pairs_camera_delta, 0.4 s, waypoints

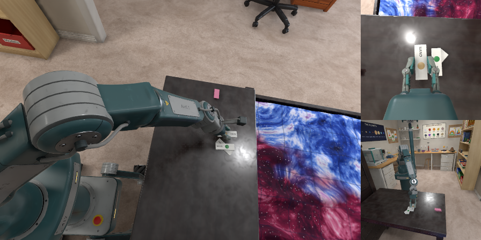R 182 51 690, 61 33 72, -3 92 -39, 25. Camera 696, 7 -39 -92

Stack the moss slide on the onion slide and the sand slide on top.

position x=-4 y=+48 z=+10 rotation rx=-0.1 ry=-0.2 rz=-0.2 grip=-25
